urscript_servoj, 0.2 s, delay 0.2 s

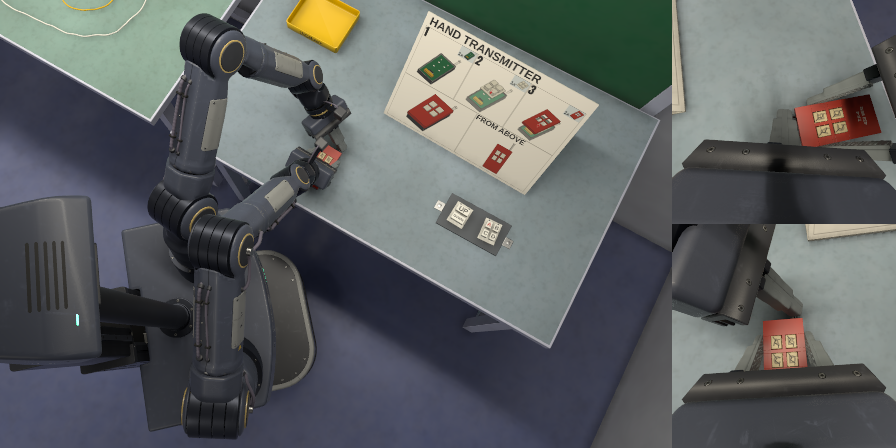R joints -73 76 -20 84 141 -4 61, 382 324 24, 44 44 -78, 71 -71 -1, 56. L joints 40 34 0 104 31 40 52, 430 350 24, 29 -50 -82, -87 -49 0, 0. Torso joints 502. Base. Camera 308 -131 1348, 5 21 -98, 98 -21 0
servoj([-1.2804, 1.3318, -0.3459, 1.4687, 2.4530, -0.0632, 1.0614]) # right
rq_move(124) # right
servoj([0.6970, 0.6018, -0.0073, 1.8109, 0.5467, 0.7006, 0.9106]) # left
rq_move(255) # left
set_torso([0.502])
set_base([0.000, 0.000, 0.0000])

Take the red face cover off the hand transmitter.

servoj([-1.2739, 1.3219, -0.3362, 1.4674, 2.4476, -0.0736, 1.0574]) # right
rq_move(147) # right
servoj([0.7085, 0.6362, -0.0027, 1.8015, 0.5545, 0.6810, 0.8907]) # left
rq_move(254) # left
set_base([0.000, 0.000, -0.0002])
